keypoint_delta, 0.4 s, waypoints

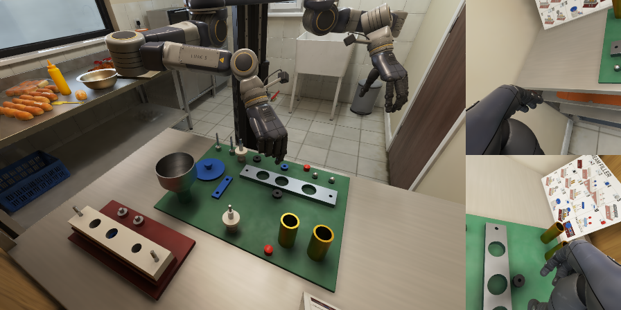R 86 361 445, 0 100 -1, 45 -1 -89, 23, tips 15 21 124, 15 73 126, 7 43 74, -10 40 66, -22 39 60. L 440 309 632, 0 100 1, -26 0 97, 96, tips 15 12 123, 21 -106 124, 4 -106 125, -13 -107 122, -28 -104 102. Base. Camera 1321, -3 63 78, 100 6 0

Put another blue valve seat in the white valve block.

R552536565496500500502500503t500500500i500500500m500500500r500500500l501500500 L500500500 B500500500
